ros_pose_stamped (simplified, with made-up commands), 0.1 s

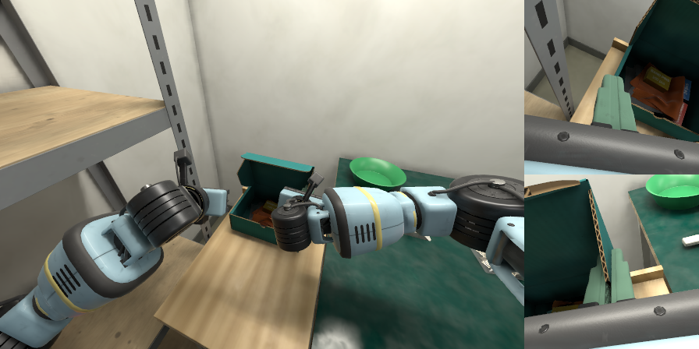R 617 -205 161, 81 -50 -30, -53 -85 -2, 3. L 586 55 206, 80 -21 -56, -25 -97 0, 0. Base. Head -8 36. Camera 217 -12 525, 80 -11 -59, -14 -99 0
right_pose: {position: {x: 0.6169, y: -0.2046, z: 0.1606}, orientation: {x: 0.775, y: -0.225, z: 0.570, w: 0.155}}
right_gripper: {position: 0.0026}
left_pose: {position: {x: 0.5859, y: 0.0554, z: 0.2056}, orientation: {x: 0.877, y: -0.112, z: 0.463, w: 0.060}}
left_gripper: {position: 0.0000}
base: {forward: 0.0000, left: 0.0000, turn_left: 0.000}
head: {pan: -0.137, tilt: 0.630}

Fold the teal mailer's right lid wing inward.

right_pose: {position: {x: 0.6172, y: -0.2067, z: 0.1586}, orientation: {x: 0.776, y: -0.228, z: 0.567, w: 0.159}}
right_gripper: {position: 0.0033}
left_pose: {position: {x: 0.5905, y: 0.0532, z: 0.2029}, orientation: {x: 0.874, y: -0.112, z: 0.469, w: 0.060}}
base: {forward: 0.0000, left: -0.0001, turn_left: 0.000}
